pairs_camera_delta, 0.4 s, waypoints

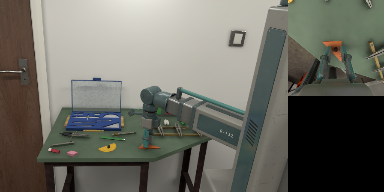R 16 208 1144, -6 93 36, 44 -30 84, 27. Camera 630, 6 -93 -36

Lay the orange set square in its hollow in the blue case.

position x=+0 y=+0 z=+0 grip=-20
